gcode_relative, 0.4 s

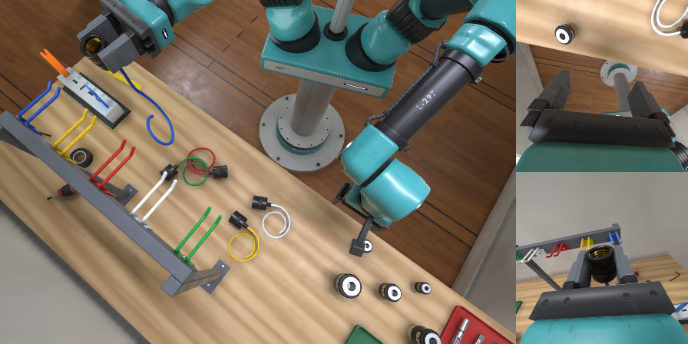R 612 -365 483, 90 -44 -1, -44 -90 0, 38. L 664 141 182, 0 0 -100, -34 -94 0, 94. Camera 840 -53 842, -29 -8 -95, -28 96 0

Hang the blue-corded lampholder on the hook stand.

T1 G91 G1 X4.8 Y-2.8 Z7.6 A0.3 B-0.2 C0.0 S28.4
